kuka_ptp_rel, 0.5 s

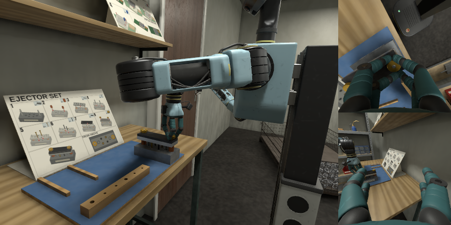R joints 11 30 32 100 -71 92 -147, 473 -320 1157, 46 89 -7, 89 -46 2, 112, tips 19 -66 131, 19 66 131, -19 66 131, -19 -66 131. L joints 78 46 -88 130 -100 91 -127, 338 114 980, 0 0 -100, -86 51 0, 1, tips 21 3 129, 19 -14 132, -19 3 125, -19 12 133. Torso joints 755. Base. Camera 5 774 1226, 46 -87 -20, -88 -47 4

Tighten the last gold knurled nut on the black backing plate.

R: PTP_REL {A1 0.04, A2 0.01, A3 -0.04, A4 -0.11, A5 -0.01, A6 0.01, A7 -0.05}
L: PTP_REL {A1 -0.09, A2 -0.02, A3 1.49, A4 0.09, A5 0.99, A6 0.82, A7 12.10}
L: GRIP(26.5)
L: SET_thumb({thumb_x 0.6, thumb_y 20.5, thumb_z 2.5})
L: SET_index({index_x 0.0, index_y -21.6, index_z 4.1})
L: SET_middle({middle_x 0.0, middle_y -26.6, middle_z 3.4})
L: SET_ring({ring_x 0.0, ring_y 24.8, ring_z 4.6})
